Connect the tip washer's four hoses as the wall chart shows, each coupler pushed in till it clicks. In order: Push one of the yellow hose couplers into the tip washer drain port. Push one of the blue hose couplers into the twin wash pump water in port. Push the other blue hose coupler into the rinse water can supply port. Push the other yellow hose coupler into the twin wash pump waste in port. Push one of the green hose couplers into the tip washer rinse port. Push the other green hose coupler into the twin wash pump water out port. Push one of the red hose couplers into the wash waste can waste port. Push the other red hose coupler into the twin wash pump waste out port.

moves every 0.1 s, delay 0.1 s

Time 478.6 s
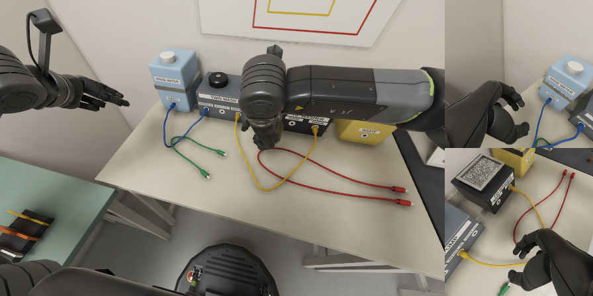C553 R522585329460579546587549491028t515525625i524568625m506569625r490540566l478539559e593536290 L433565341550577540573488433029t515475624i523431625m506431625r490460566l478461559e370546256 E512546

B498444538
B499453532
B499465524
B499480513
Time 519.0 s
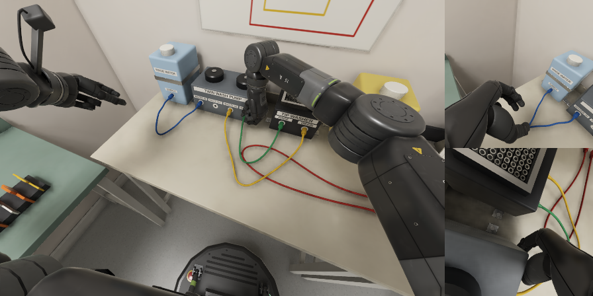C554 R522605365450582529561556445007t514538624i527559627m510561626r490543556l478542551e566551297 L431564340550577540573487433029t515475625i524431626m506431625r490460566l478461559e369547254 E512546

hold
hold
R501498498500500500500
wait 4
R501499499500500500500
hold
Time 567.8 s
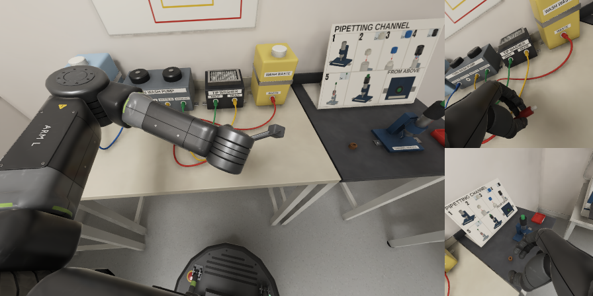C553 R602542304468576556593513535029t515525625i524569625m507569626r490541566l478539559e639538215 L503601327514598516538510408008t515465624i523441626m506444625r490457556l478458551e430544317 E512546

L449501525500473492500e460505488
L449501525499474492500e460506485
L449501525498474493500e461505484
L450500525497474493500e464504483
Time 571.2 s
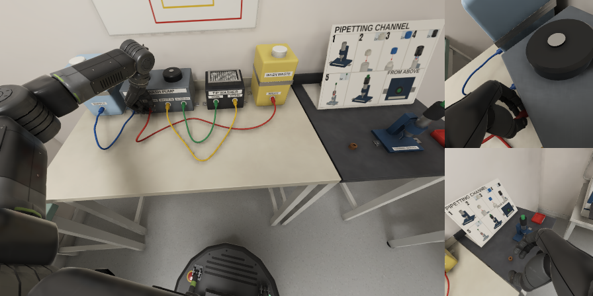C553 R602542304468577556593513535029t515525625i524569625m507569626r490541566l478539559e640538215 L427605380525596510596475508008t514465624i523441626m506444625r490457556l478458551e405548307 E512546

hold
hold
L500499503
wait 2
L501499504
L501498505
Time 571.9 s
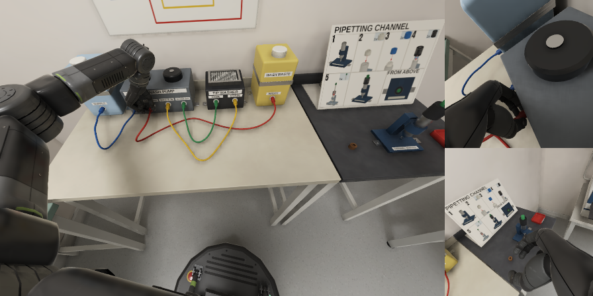C553 R602542304468576556593513535029t515525625i524569625m507569626r490541566l478539559e640538215 L427605381525596510596475508008t513465624i523441626m505444625r490457556l478458551e405549307 E512546

L502498505
L502498505
hold
hold
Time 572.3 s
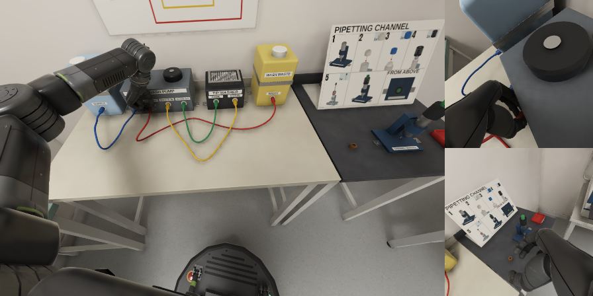C553 R602542304468576556593513535029t515525625i524569625m507569626r490541566l478539559e640538215 L427605382524596510596475508008t514465624i523441626m505444625r490457556l478458551e406549308 E512546

hold
L502499506t505468486i498518493m500514493
L503498508t505466484i498519492m500515492
L503498510
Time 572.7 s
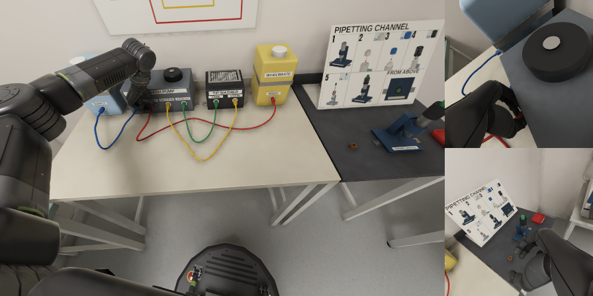C553 R602542304468576556593513535029t515525625i524569625m507569626r490541566l478539559e640538216 L427605382524597509596475508007t514465624i524441626m508444625r490457556l478458551e407549308 E512546

L504498511t506465483i496519492m497516491
L506497514
L507497515502501499500
L507497514
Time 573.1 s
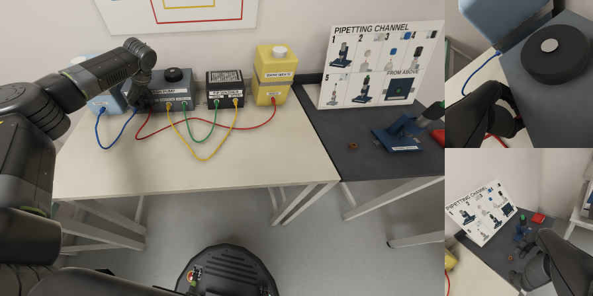C553 R602542305469576556593513535029t515525625i524569625m507569626r490541566l478539559e640538216 L427605383524597509596475509007t514465624i525441626m509444625r490457556l478458551e409549310 E512546

L507496514
L507496515
hold
hold
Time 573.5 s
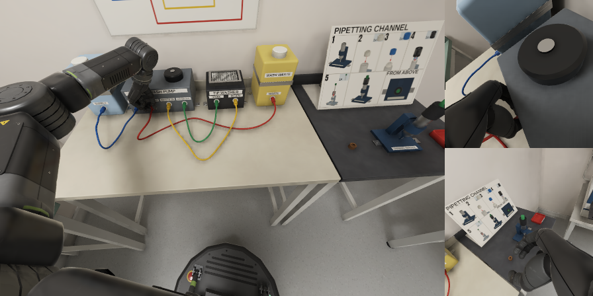C553 R602542305469576556593513535029t515525625i524569625m507569626r490541566l478539559e640538217 L428605384524597508596475510007t513465624i525441626m508444625r490457556l478458551e411549312 E512546

L504497507
L501498500
L500499497
L500499495
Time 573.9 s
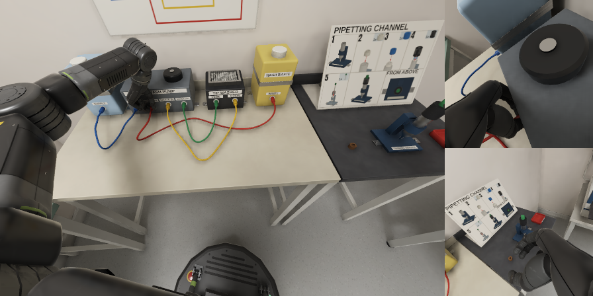C553 R602542305468577556593513535029t515525625i524569625m507569626r490541566l478539559e640538215 L427605382524596510596475509007t515465624i525441626m509444625r490457556l478458551e407549308 E512546

L500499496
hold
L501499497
hold
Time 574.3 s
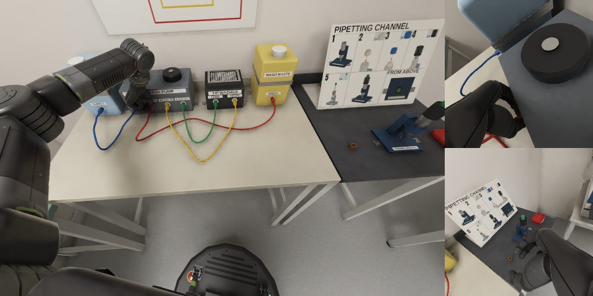C553 R602542304468577556593513535029t515525625i524569625m507569626r490541566l478539559e640538215 L426605381525596511596474508007t515465624i526441626m510444625r490457556l478458551e405549307 E512546

hold
L500498499500500500500 B500500500
hold
hold
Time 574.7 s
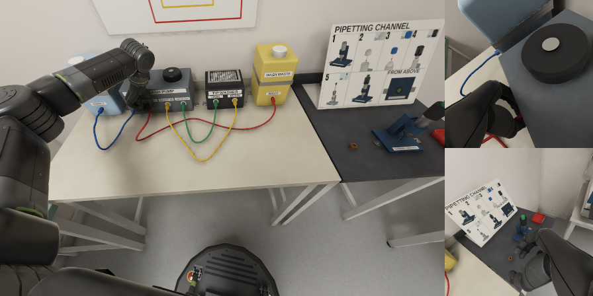C553 R602542304468577556593513535029t515525625i524569625m507569626r490541566l478539559e640538215 L426605381525596511596474508007t516465624i526441626m510444625r490457556l478458551e406549307 E512546

L500499498
L500499499
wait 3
Lt504466484m496516492
Lt502476490i496511495m496509495r500501502l500501501
Lt500496498i498499499m497497499r500502506l501501503
Lt500509500i500491499m498489500r500503507l501502505
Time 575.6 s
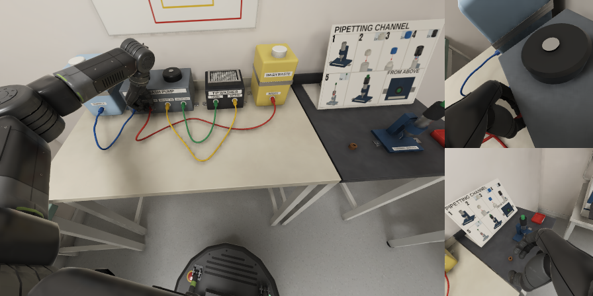C553 R602542304468577556593513535029t515525625i524569625m507569626r490541566l478539559e640538215 L427605382525596511596474508009t515465624i524440626m508443625r490459558l478459552e406549307 E512546

Lt500511500i500491499m500488500r500501507
Lt500512500i499491500m499490501
Lt500505500i499497500m499496500r500500502l500500502
Lt500501500r500500502
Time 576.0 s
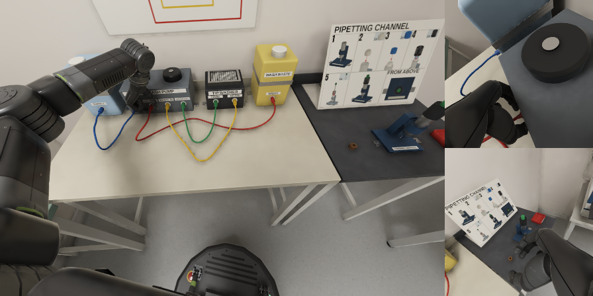C553 R602542304468577556593513535029t515525625i524569625m507569626r490541566l478539559e640538215 L427605381525596511596474508031t515477624i524430625m507431625r490460565l479460557e406549307 E512546

L499497498t500499500r500500501l500500502
L497489493t500499500l500500502
L494481485501500499500t500499500
L491477473503500494500
L488477462506500489500t500504500i500496500m500496500
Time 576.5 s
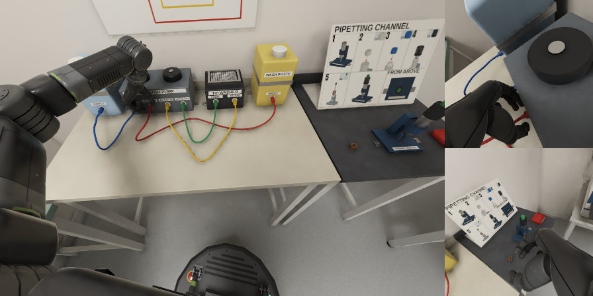C553 R602542304468577556593513535029t515525625i524569625m507569626r490541566l478539559e640538215 L425601378526596511596473508029t515475624i524431625m507431625r490460566l478460559e399547303 E512546

L486477454508500486500t500510500i500490500m500490500
L485477451509500484500t500515500i500485500m500485500
L487478452508500484500t500518500i500483500m500483500
L489479457507500486500t500518500i500483500m500482500
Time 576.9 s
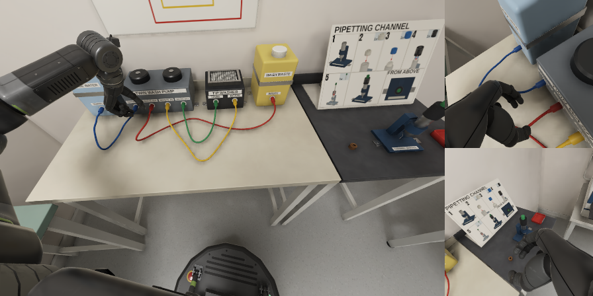C553 R602542304468576556593513535029t515525625i524569625m507569626r490541566l478539559e640538215 L421592362542588522590456504053t515487624i524419625m507419625r490460566l478460559e381547283 E512546

L492481465505500489500t500518500i500483500m500482500
L494485473504500492500t500517498i500487500m500483500
L496491485i500491499
Li500495499
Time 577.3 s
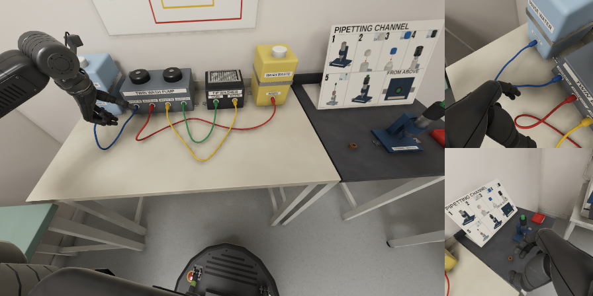C553 R602542304468577556593513535029t515525625i524569625m507569626r490541566l478539559e640538215 L419585350553580528583444501096t515509624i524398625m507396625r490460566l478460559e374547270 E512546

L500499500t500502500
hold
hold
hold
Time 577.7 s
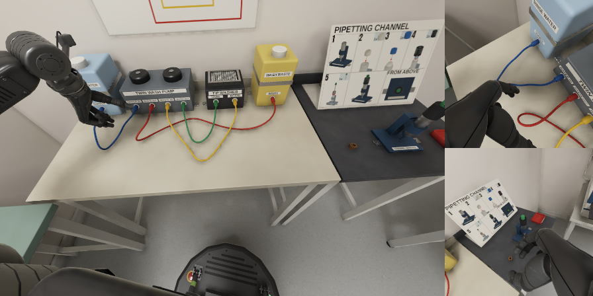C553 R602542304468577556593513535029t515525625i524569625m507569626r490541566l478539559e640538215 L418585349554580528583444501096t515512623i524394624m507394625r490460566l478460559e374547270 E512546

hold
L501499500
hold
hold
L501499499
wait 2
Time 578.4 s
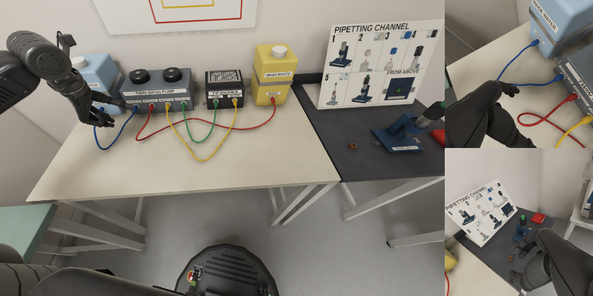C553 R602542304468577556593513535029t515525625i524569625m507569626r490541566l478539559e640538215 L419585349554580528583444500096t515512623i524394624m507394625r490460566l478460559e374547270 E512546

hold
hold
hold
hold
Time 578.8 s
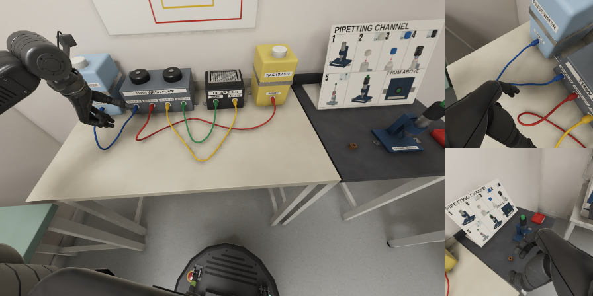C553 R602542304468577556593513535029t515525625i524569625m507569626r490541566l478539559e640538215 L419585349554580528583444501096t515512623i524394624m507394625r490460566l478460559e374547270 E512546

hold
hold
hold
hold
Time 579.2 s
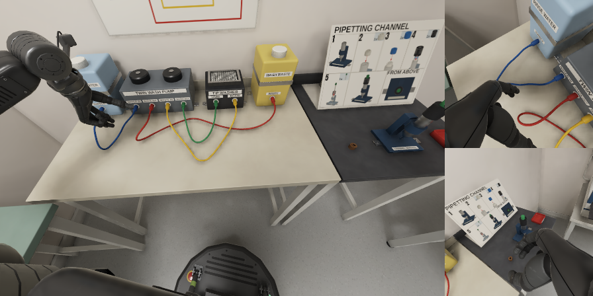C553 R602542304468577556593513535029t515525625i524569625m507569626r490541566l478539559e640538215 L419585349554580528583444501096t515512623i524394624m507394625r490460566l478460559e374547270 E512546

done
